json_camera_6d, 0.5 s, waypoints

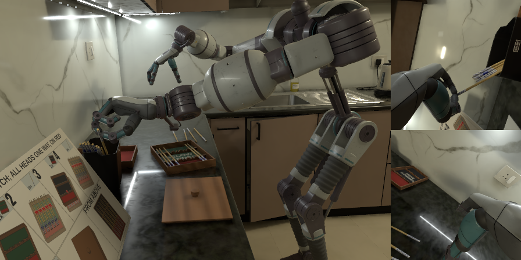R -155 -253 1686, 4 96 28, -98 9 -16, 119, tips 21 -14 152, 30 130 154, 6 130 154. L -259 14 875, -62 68 -40, 78 60 -20, 0, tips 24 -48 133, 28 -69 135, 9 -55 81. Base. Camera 1284, -4 -96 -28
{"right": {"position": [-0.155, -0.253, 1.686], "rotation": [0.178, 0.267, -0.947, -0.983, 0.086, -0.160], "gripper": 0.119, "thumb": [0.021, -0.014, 0.152], "index": [0.030, 0.130, 0.154], "middle": [0.006, 0.130, 0.154]}, "left": {"position": [-0.259, 0.014, 0.875], "rotation": [-0.108, 0.435, 0.894, 0.779, 0.595, -0.196], "gripper": 0.000, "thumb": [0.024, -0.048, 0.133], "index": [0.028, -0.069, 0.135], "middle": [0.009, -0.055, 0.081]}, "base": [0.000, 0.000, 0.000]}

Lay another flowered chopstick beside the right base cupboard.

{"right": {"position": [-0.155, -0.253, 1.685], "rotation": [0.177, 0.266, -0.948, -0.983, 0.086, -0.159], "gripper": 0.119, "thumb": [0.021, -0.014, 0.152], "index": [0.030, 0.130, 0.154], "middle": [0.006, 0.130, 0.155]}, "left": {"position": [-0.258, 0.009, 0.867], "rotation": [-0.108, 0.436, 0.893, 0.779, 0.596, -0.196], "gripper": 0.000, "thumb": [0.025, -0.051, 0.131], "index": [0.028, -0.066, 0.134], "middle": [0.009, -0.055, 0.081]}, "base": [0.000, 0.000, 0.000]}
